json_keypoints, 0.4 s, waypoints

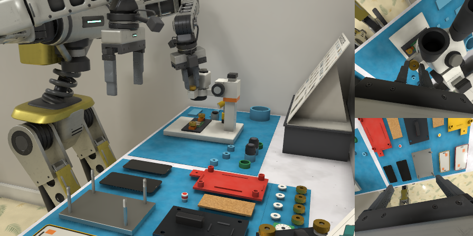R 380 -300 1037, 0 0 -100, 0 -100 0, 110. L 369 191 939, 8 22 -97, 74 64 20, 26. Base. Camera 774 -1021 1211, -34 89 -30, 93 36 1
{"right": {"points": [379.8, -300.3, 1156.9, 379.8, -235.2, 1036.9, 379.7, -365.2, 1036.9]}, "left": {"points": [360.0, 164.2, 1055.9, 385.8, 205.7, 944.0, 352.2, 176.5, 934.7]}, "base": [0.0, 0.0, 0.000]}

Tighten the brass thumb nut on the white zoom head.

{"right": {"points": [380.3, -299.9, 1156.8, 380.3, -234.9, 1036.8, 380.2, -364.9, 1036.8]}, "left": {"points": [360.5, 164.2, 1052.6, 384.5, 201.0, 939.6, 354.3, 183.6, 933.0]}, "base": [0.1, 0.0, 0.000]}
